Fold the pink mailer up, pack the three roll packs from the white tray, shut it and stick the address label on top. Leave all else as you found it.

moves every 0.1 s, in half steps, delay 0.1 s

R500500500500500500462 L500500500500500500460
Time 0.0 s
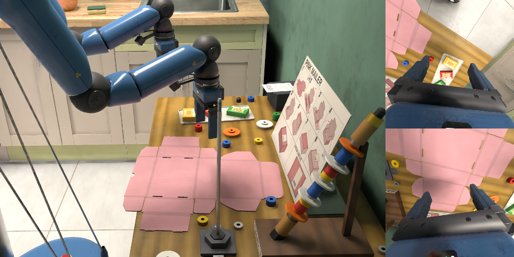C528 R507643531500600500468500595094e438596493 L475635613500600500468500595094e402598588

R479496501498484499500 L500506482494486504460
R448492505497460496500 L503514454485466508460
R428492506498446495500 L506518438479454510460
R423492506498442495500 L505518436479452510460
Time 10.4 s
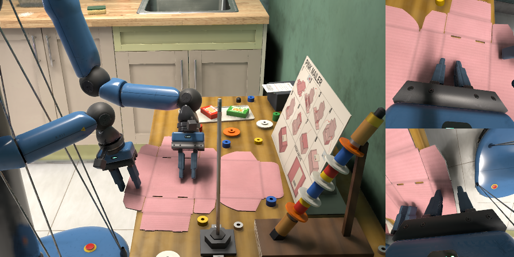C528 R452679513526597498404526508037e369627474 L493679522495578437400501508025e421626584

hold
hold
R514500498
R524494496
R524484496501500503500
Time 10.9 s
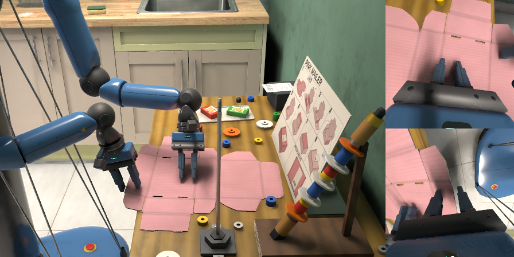C528 R454679513526597498404526508037e370627475 L493679522495578437400501508025e421626584

R524476496500500504500
R533472496501500507500
R542470496501500512500
R549476495503500517500
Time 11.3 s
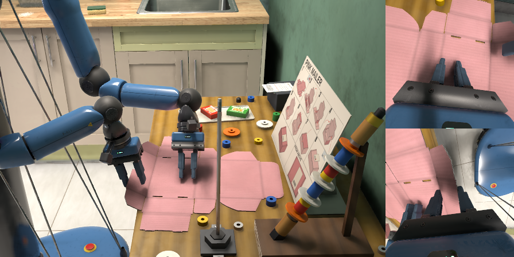C528 R458673512521598498403521508039e377629480 L493679522496578437400501508025e421626584

R555486496503500521500
R558496495502500523500
R556502495503500521500
R553504493513500513500
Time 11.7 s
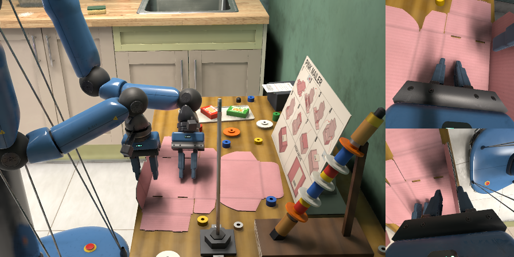C528 R468670512505600500400505509038e394629487 L493679522495578437400501508025e421626584

R551504492522500504500
R550508489521500497500
R548512488515500496500
R533510492508500497500
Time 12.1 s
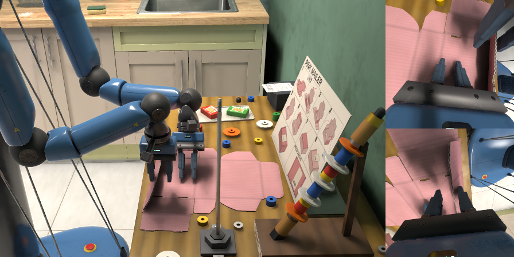C528 R477671510501599513400500509038e401629487 L493679522495578437400501508025e421626584

hold
R513504497
hold
hold
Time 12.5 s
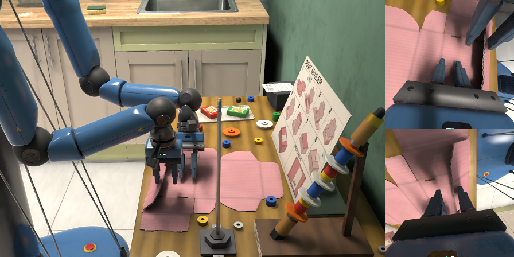C528 R478672510501599516400499509039e401629487 L493679522495578437400501508025e421626584

hold
R487504503491500500491
R463506506482498500487
R449516508479498501500
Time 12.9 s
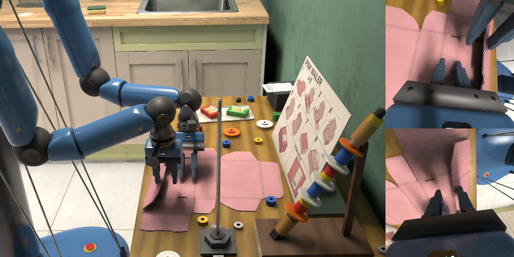C528 R476671510501599511400500509036e398629487 L493679522495578437400501508025e421626584

R450526506481500502495
R465534503
R482538500497500501490
R494538499
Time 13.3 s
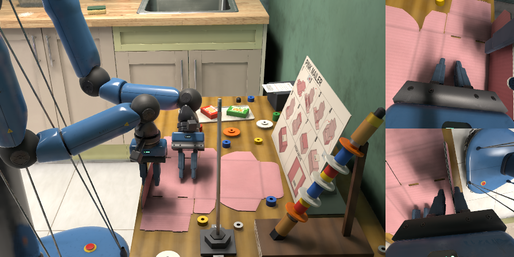C528 R466677511500600500400500508018e391630486 L493679522495578437400501508025e421626584

R502534501500500500485
R503522499
hold
R505514498
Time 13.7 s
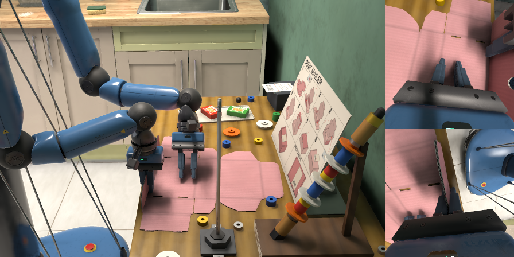C528 R465680511501600500400501509007e390630486 L493679522496578437400501508025e421626584

hold
hold
L500492518504500502475
L505452538
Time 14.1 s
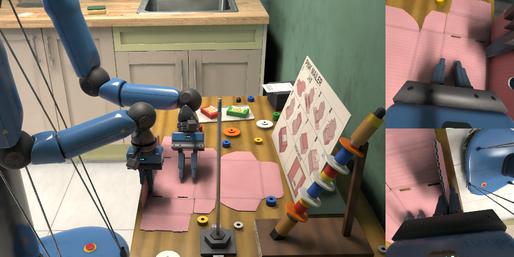C528 R465680511501600500400501509007e390630486 L492678522495578438400501509025e420627585

L522432551495500497500
R504512502 L526444564486500493500
R490508515 L532458579477500488500
R479504528 L540466589473500487500
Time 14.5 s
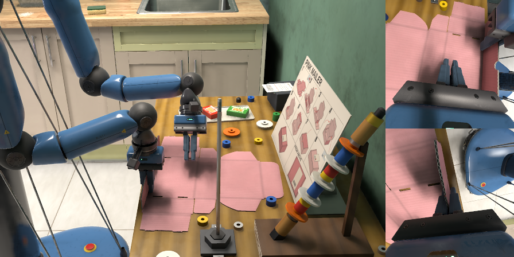C528 R465680512500600500400500509007e389630486 L496666535498574433400504508000e419627589

R481504524 L541470597471500486500
R490502511 L540470598471500486500
R496492503511498501500 L539470597471498486500
R498480499522500500500 L538470595471498486500
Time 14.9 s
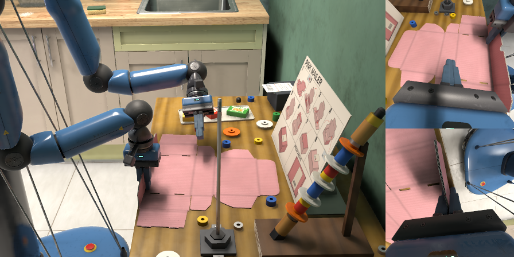C528 R462680515501600500400501508007e388630485 L505659556505557418402517505000e423626596

R499474497525500499500 L538474586470500485500
R500474496523500498500 L539482573471498486500
R500476496523500498500 L552506557479494492500
R498478495521500497500 L564528541486492497500
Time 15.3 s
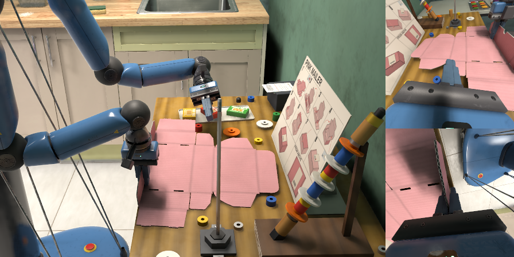C528 R462675515502598518400500508007e384630484 L514655574512537408404528499000e433622605

R499478493521500497500 L551526523
R500478491523500498500 L523514507
R499484493518500500500 L510514476500498500500
L514524445498496499500
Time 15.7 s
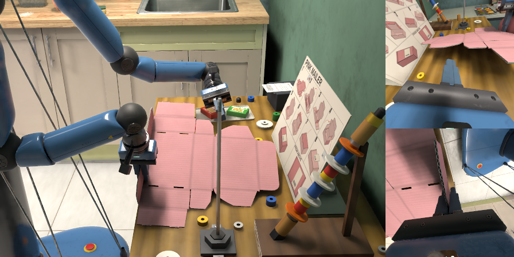C528 R462670513503594534400500508007e382630484 L523659578515532407404528494000e442617607

L513528424497496501500
L507522419
R500502500503502499500 L503518421
L505514427
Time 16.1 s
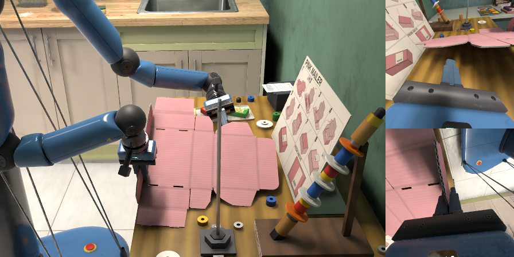C528 R462669513503594535400500508007e381630484 L525664562516531406404528492000e442618601

L505516431
L507516432
L504512451
hold
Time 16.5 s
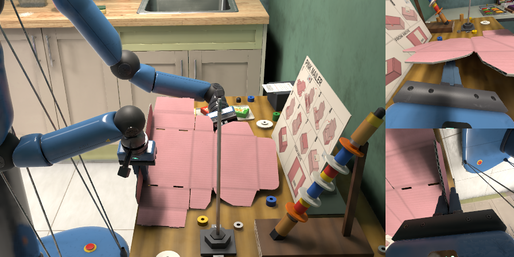C528 R462670513504593536400501508007e381630484 L527667547516531406404528492000e444617596

R499500502
hold
hold
R500500500
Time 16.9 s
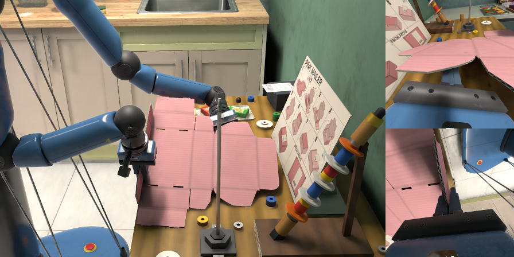C528 R462670513504593536400501509007e381630484 L527668546517531406404528492000e444617596

hold
R497498501502500501500
R496498500
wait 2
R499500502
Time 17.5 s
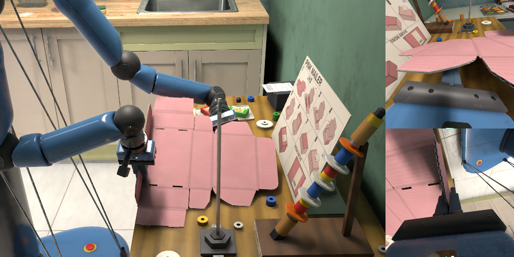C528 R461669513504593536400501508007e381629484 L527668546517531406404528492000e444617596

R499502502499500502500
R500510504492500503500 L500498500
R501520507483500503500 L500494500498500499500
R500524509479500503500 L500490504492502498500
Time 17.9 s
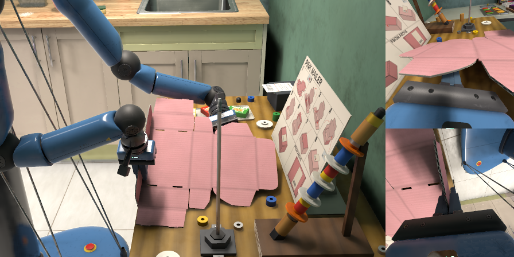C528 R461671514503595531400500508007e382630484 L527667546517531406404528492000e444617596

R501526507477500502500 L497488510485504499500
R500526504474500503500 L496486513482502500500
R498526504474500503500 L494488513483500498500
R498530504474500503500 L492488512485502499500
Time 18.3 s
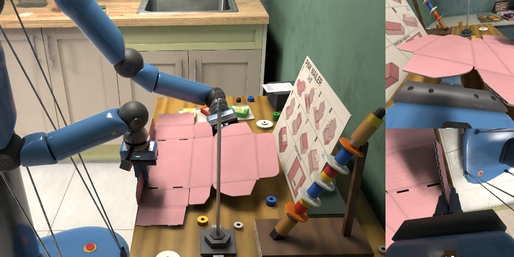C528 R462676515502599514400501508007e385630484 L526665548516520403405528490000e447615598

R497534501475500505500 L489486513485504499500
R498524499483500507500 L478474513485508499500
L467462513485510499500
L460460509489512499500
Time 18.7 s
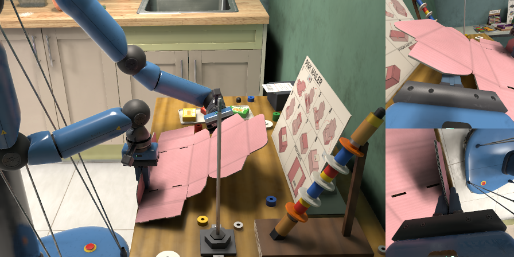C528 R462680516502600499400502508007e387630485 L522661551512508401405528491000e446615599

L454464506497514501500
L448470505506516501500
L444478505512518499500
L437486506514520498500
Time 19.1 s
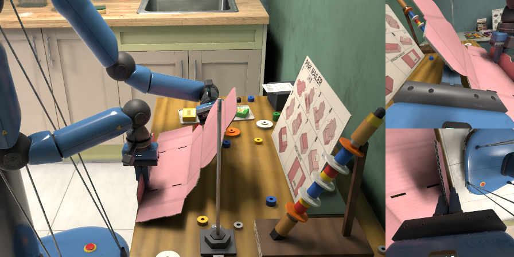C528 R461680516502600499400502507007e388630485 L511653552501509400404529501000e435621599

R498512499502504501500 L435496505516522499500
R498512499501504489500 L437508506519518498500
R499510497500504478500 L442518505521512497500
R499508497499502470500 L449524504522506495500
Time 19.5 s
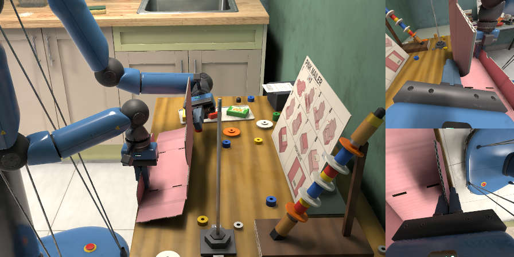C528 R461680516508600499401508507007e383630483 L498653554488523403406529518000e426625597

R501506498498502468500 L456526503521504495500
R501504498497502465500 L463526502522500495500
R501502498497502465500 L468526502522498495500
R499500497495504464500 L473526505521498495500
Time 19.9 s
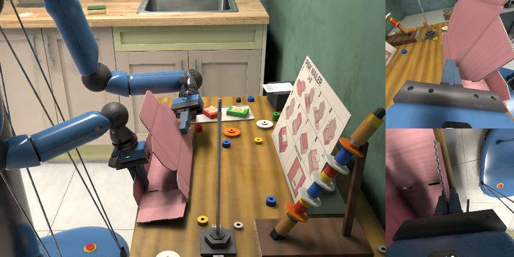C528 R461680516534594498406534507007e372628475 L488658554489539409407529524000e416628595

R499498497495504464500 L478526505518498496500
R499496497495502464500 L483524503517496497500
R501494498496502467500 L486520502514496498500
R503494499498504477500 L490512502
